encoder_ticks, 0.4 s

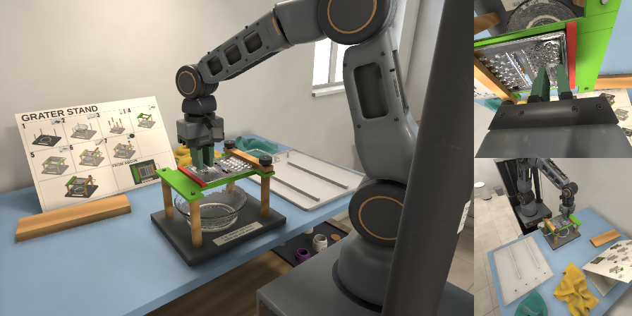R joints -21 9 107 -1 63 23, 437 146 1033, 2 0 -100, 2 100 0, 16. Torso joints 472. Base. Camera -163 477 1305, 76 -54 -36, -59 -81 -2
1805,2154,3270,2042,2760,2305,16,472,0,0,2048

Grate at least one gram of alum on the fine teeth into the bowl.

1817,2157,3282,2049,2750,2289,15,471,0,0,2048
